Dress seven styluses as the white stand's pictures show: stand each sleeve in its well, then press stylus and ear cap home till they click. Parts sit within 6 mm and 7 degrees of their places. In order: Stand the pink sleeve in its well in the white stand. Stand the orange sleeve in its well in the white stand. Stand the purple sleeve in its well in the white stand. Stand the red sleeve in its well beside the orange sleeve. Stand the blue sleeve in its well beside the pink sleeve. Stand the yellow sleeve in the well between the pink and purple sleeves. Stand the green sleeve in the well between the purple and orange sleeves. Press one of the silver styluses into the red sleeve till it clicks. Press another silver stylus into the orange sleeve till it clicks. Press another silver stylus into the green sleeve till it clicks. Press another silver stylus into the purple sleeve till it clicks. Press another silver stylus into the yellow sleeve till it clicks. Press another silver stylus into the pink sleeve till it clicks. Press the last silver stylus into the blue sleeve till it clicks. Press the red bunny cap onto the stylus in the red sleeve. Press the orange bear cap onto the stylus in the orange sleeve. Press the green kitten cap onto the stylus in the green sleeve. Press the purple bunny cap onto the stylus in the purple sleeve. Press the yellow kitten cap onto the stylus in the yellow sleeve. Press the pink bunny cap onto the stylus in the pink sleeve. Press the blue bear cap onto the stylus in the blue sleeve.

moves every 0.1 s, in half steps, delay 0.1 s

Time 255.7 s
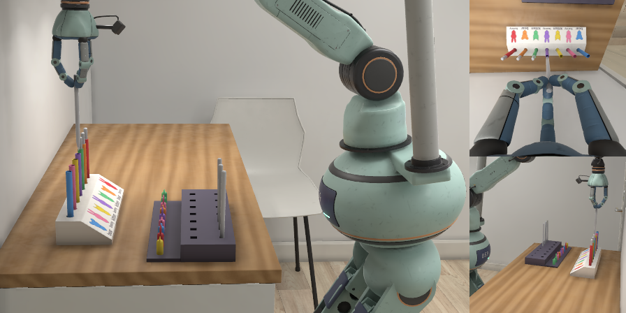C515 R415565635499600497458497409003t500492646i510505646m492505646e501504653

R500526500
R500540500
R500558498
R500572498
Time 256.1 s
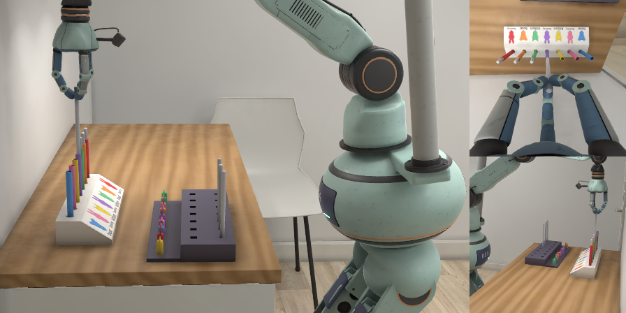C515 R415572635499600497458497409003t500492646i510505646m492505646e501504653

R500580500
R500584500
R500584500
R500572500
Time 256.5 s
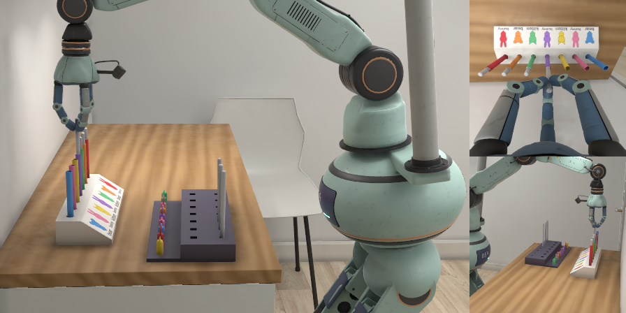C515 R415592635500600497458497409003t500492646i510505646m492505646e498508653

R500558500i480490487
R500538500
R500526500
R500518500
